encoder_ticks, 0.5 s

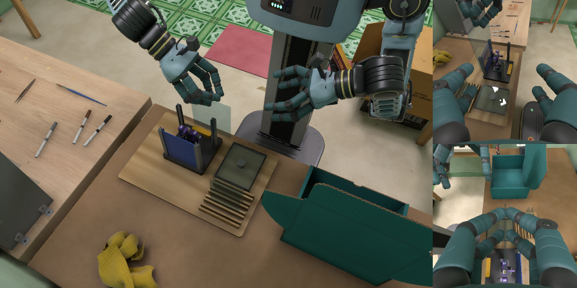R joints 71 52 -58 107 -66 70 -129, 463 -64 312, 1 77 -64, 100 -1 0, 0, tips 18 -5 131, 19 8 131, -19 8 131, -19 -7 132. L joints 12 16 -2 137 -104 96 -117, 377 58 286, 18 -86 -47, -98 -21 0, 83, tips 19 50 131, 19 -50 131, -19 -50 131, -19 50 131. Torso joints 695. Base. Camera 884 183 870, -47 -27 -84, -46 89 -3
2857,2635,1391,3260,1297,2842,577,0,18,-5,131,19,8,131,-19,8,131,-19,-7,132,2188,2232,2030,3611,865,3139,712,83,19,50,131,19,-50,131,-19,-50,131,-19,50,131,695,0,0,2048

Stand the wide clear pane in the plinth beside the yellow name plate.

2780,2815,1450,3364,1390,2848,498,0,18,-3,130,19,4,129,-19,2,129,-19,0,129,2188,2232,2030,3611,864,3139,712,84,19,50,132,19,-50,131,-19,-50,131,-19,50,131,695,0,0,2048
